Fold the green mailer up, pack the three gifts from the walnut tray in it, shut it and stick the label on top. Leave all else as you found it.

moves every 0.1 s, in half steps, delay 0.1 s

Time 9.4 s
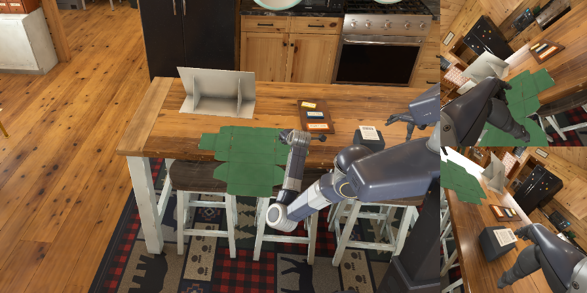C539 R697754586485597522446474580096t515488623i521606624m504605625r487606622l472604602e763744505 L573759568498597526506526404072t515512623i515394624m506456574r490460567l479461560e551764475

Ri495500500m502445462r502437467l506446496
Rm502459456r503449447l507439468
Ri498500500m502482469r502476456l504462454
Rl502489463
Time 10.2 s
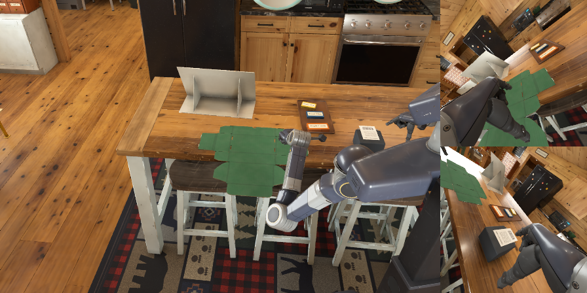C539 R697754586485597522446474580072t515488623i515606624m506544575r490539569l478538561e763744505 L573759568498597526506526404072t515512623i515394624m506456574r490460567l479461560e551764475

Rr500500498 B502511498
B502517496
B503522495
Rr500501499 B504528494
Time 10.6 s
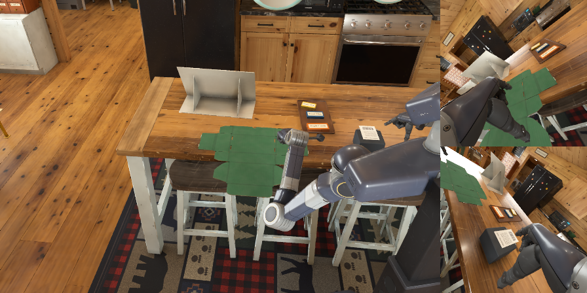C539 R693754586485597522447474581072t515488623i515606624m506543575r490539567l478539560e757744503 L569759569498597526505526404072t515512623i515394624m506456574r490460567l479461560e544764476

B504533494
B505537493
B506541491
B506546490
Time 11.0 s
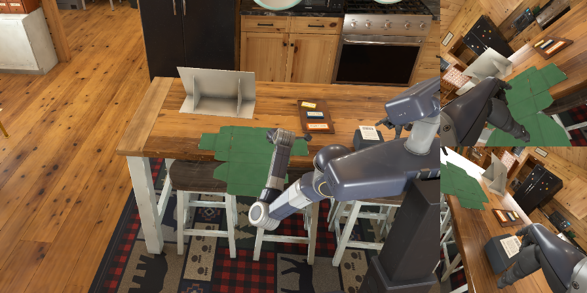C539 R680754585486597522449474582072t515488623i515606624m506543575r490540566l478539560e742744501 L556759570499597526503526403072t515512623i515394624m506456574r490460567l479461560e529764478

B507550489
B508554489
B508558488
B508561488
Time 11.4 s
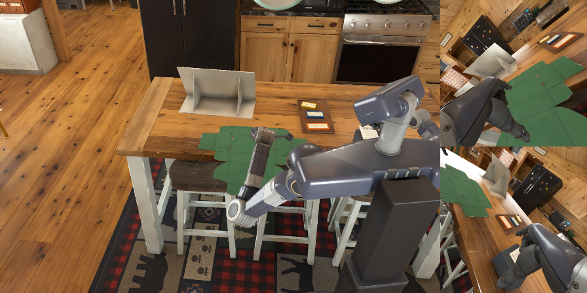C539 R662754583486596523452474583072t515488623i515606624m506543575r490540566l478539560e720744498 L538759573500597526500526403072t515512623i515394624m506456574r490460567l479461560e506764482

B509563487
B510566486
B510568485
B510569485
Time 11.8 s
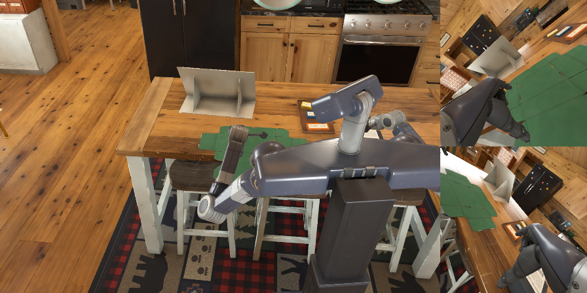C539 R641754583488597523454474585072t515488623i515606624m506543575r490540566l478539560e700744496 L516759577501597526497526403072t515512623i515394624m506456574r490460567l479461560e486764487

B510570485
B510572485
B510572485
B510572485
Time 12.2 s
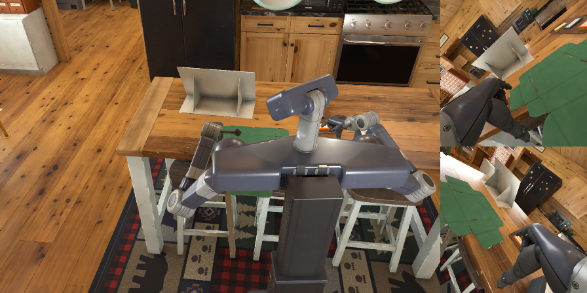C539 R613754584489597524459474587072t515488623i515606624m506543575r490540566l478539560e663744493 L488759584502597526492526404072t515512623i515394624m506456574r490460567l479461560e449764497

B510572485
B510571486
B510569486
B510567486
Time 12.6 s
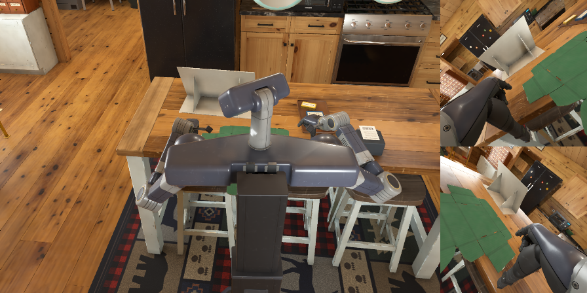C539 R587754585490597524463474589072t515488623i515606624m506543575r490540566l478539560e633744493 L462759591503597526487526404072t515512623i515394624m506456574r490460567l479461560e420764506

B509566486
B509563487
B508560488
B508557488
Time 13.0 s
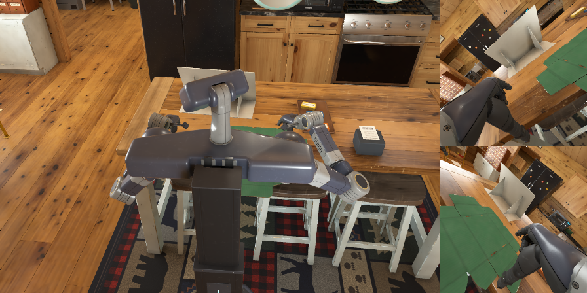C539 R567754588491597524466474590072t515488623i515606624m506543575r490540566l478539560e613744493 L442759598504597526484526405072t515512623i515394624m506456574r490460567l479461560e400764513

B507553489
B507549490
R505504503500500500500 B506545491
B506541491
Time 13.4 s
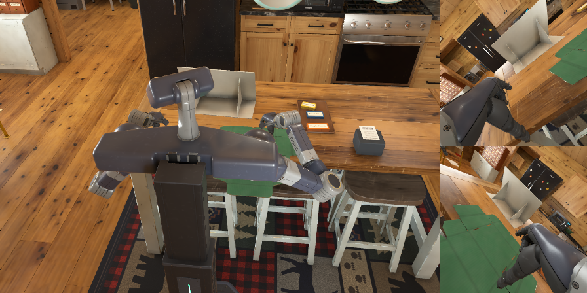C539 R545754591492597525470474592072t515488623i515606624m506543575r490540566l478539560e586744494 L421759606505597525480526405072t515512623i515394624m506456574r490460567l479461560e374764523

B505536492
B504531493
B503526495
B503521496
